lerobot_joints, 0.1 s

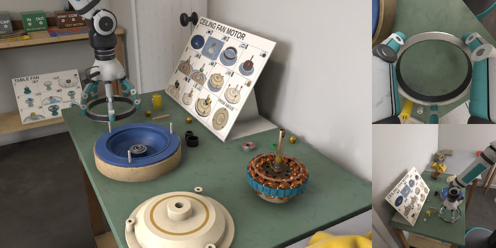R joints -2 24 124 0 32 -71, 489 16 60, 0 0 -100, 30 95 0, 151, tips 0 -84 147, 80 -26 147, 49 67 147, -48 67 147, -79 -26 147. Torso joints 661. Base. Camera 192 -973 511, 44 77 -46, 87 -50 -1
{"j1.pos": -1.8, "j2.pos": 24.0, "j3.pos": 123.9, "j4.pos": 0.4, "j5.pos": 32.0, "j6.pos": -70.8, "grip.pos": 95, "thumb_x.pos": 0.0, "thumb_y.pos": -84.3, "thumb_z.pos": 147.3, "index_x.pos": 79.8, "index_y.pos": -25.7, "index_z.pos": 146.7, "middle_x.pos": 48.6, "middle_y.pos": 67.4, "middle_z.pos": 147.1, "ring_x.pos": -48.5, "ring_y.pos": 67.0, "ring_z.pos": 147.1, "little_x.pos": -79.3, "little_y.pos": -25.7, "little_z.pos": 147.1, "t1.pos": 660.8, "forward.pos": 0.0, "left.pos": 0.0, "turn_left.pos": 0.0}

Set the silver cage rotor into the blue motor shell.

{"j1.pos": 3.2, "j2.pos": 19.3, "j3.pos": 124.0, "j4.pos": 0.3, "j5.pos": 36.7, "j6.pos": -75.1, "grip.pos": 86, "thumb_x.pos": 0.0, "thumb_y.pos": -66.6, "thumb_z.pos": 150.4, "index_x.pos": 52.1, "index_y.pos": -17.0, "index_z.pos": 150.6, "middle_x.pos": 32.4, "middle_y.pos": 44.4, "middle_z.pos": 150.7, "ring_x.pos": -31.9, "ring_y.pos": 44.3, "ring_z.pos": 150.9, "little_x.pos": -52.9, "little_y.pos": -17.3, "little_z.pos": 150.9, "t1.pos": 661.1, "forward.pos": 0.0, "left.pos": 0.0, "turn_left.pos": 0.0}
